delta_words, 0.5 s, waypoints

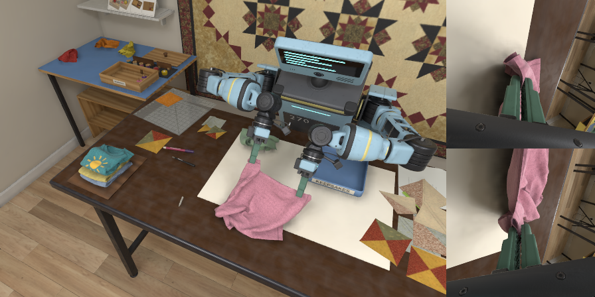R 96 733 739, -27 82 -51, -2 -54 -84, 5. L 253 785 627, -27 83 -49, -42 -56 -72, 4. Base. Camera 900, -1 68 74, 100 1 0

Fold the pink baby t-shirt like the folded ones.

R right 17 down 9 away 9 tipaway 2 tipright 1 open 2 L right 16 down 10 away 7 tipaway 3 tipright 1 open 2 B500500500
